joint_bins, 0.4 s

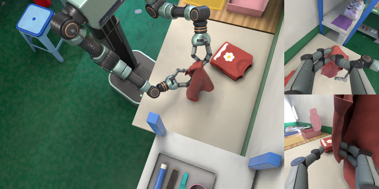R joints 14 -8 44 90 -60 -31, 525 54 185, 39 91 -14, 92 -40 0, 38, tips 0 -27 145, 12 28 146, -12 28 146. L joints 18 -6 107 30 -89 58, 591 72 416, 49 -58 -64, -70 -71 11, 0, tips 0 4 142, 12 -8 145, -12 -6 144. Torso joints 938. Base. Camera 873 -413 1695, -31 13 -94, 76 63 -16

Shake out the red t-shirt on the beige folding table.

130 128 125 129 128 127 56 128 133 126 128 124 127 128 124 127 128 128 128 128 128 128 1 128 128 128 128 128 128 128 128 128 128 128 128 128
